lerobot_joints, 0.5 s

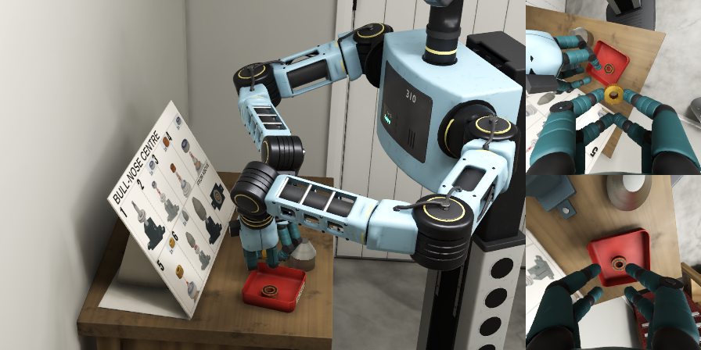R joints 72 16 -86 102 -114 86 135, 413 44 89, 13 11 -99, -65 76 0, 31, tips 19 -24 131, 19 24 131, -19 23 131, -19 -23 131. L joints 86 48 -86 94 -70 82 127, 472 143 171, -16 -37 -91, 9 92 -39, 18, tips 18 18 130, 19 -17 131, -19 -5 126, -19 6 127. Torso joints 752. Base. Camera 895 1344 1108, -29 -81 -52, -95 33 2
{"right_j1.pos": 72.4, "right_j2.pos": 15.8, "right_j3.pos": -85.6, "right_j4.pos": 102.1, "right_j5.pos": -113.7, "right_j6.pos": 85.9, "right_j7.pos": 134.6, "right_grip.pos": 28, "right_thumb_x.pos": 18.5, "right_thumb_y.pos": -23.7, "right_thumb_z.pos": 131.0, "right_index_x.pos": 18.6, "right_index_y.pos": 23.7, "right_index_z.pos": 130.9, "right_middle_x.pos": -18.6, "right_middle_y.pos": 23.5, "right_middle_z.pos": 130.8, "right_ring_x.pos": -18.6, "right_ring_y.pos": -23.4, "right_ring_z.pos": 130.9, "left_j1.pos": 86.1, "left_j2.pos": 48.5, "left_j3.pos": -86.0, "left_j4.pos": 94.5, "left_j5.pos": -70.4, "left_j6.pos": 82.1, "left_j7.pos": 127.3, "left_grip.pos": 17, "left_thumb_x.pos": 18.1, "left_thumb_y.pos": 17.6, "left_thumb_z.pos": 130.4, "left_index_x.pos": 18.6, "left_index_y.pos": -17.1, "left_index_z.pos": 130.8, "left_middle_x.pos": -18.6, "left_middle_y.pos": -4.9, "left_middle_z.pos": 126.3, "left_ring_x.pos": -18.6, "left_ring_y.pos": 6.1, "left_ring_z.pos": 126.7, "t1.pos": 751.7, "forward.pos": 0.0, "left.pos": 0.0, "turn_left.pos": 0.0}

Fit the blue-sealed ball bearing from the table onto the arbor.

{"right_j1.pos": 77.9, "right_j2.pos": 37.6, "right_j3.pos": -77.0, "right_j4.pos": 119.9, "right_j5.pos": -100.0, "right_j6.pos": 94.4, "right_j7.pos": 129.5, "right_grip.pos": 28, "right_thumb_x.pos": 18.7, "right_thumb_y.pos": -24.2, "right_thumb_z.pos": 131.1, "right_index_x.pos": 18.6, "right_index_y.pos": 23.7, "right_index_z.pos": 130.8, "right_middle_x.pos": -18.6, "right_middle_y.pos": 23.4, "right_middle_z.pos": 130.7, "right_ring_x.pos": -18.6, "right_ring_y.pos": -23.8, "right_ring_z.pos": 130.9, "left_j1.pos": 86.1, "left_j2.pos": 48.4, "left_j3.pos": -86.0, "left_j4.pos": 94.5, "left_j5.pos": -70.4, "left_j6.pos": 82.2, "left_j7.pos": 127.3, "left_grip.pos": 4, "left_thumb_x.pos": 18.6, "left_thumb_y.pos": 1.9, "left_thumb_z.pos": 124.3, "left_index_x.pos": 19.6, "left_index_y.pos": 9.8, "left_index_z.pos": 117.9, "left_middle_x.pos": -18.6, "left_middle_y.pos": 7.2, "left_middle_z.pos": 119.2, "left_ring_x.pos": -18.6, "left_ring_y.pos": -6.1, "left_ring_z.pos": 119.9, "t1.pos": 752.0, "forward.pos": -0.2, "left.pos": 0.1, "turn_left.pos": 0.0}
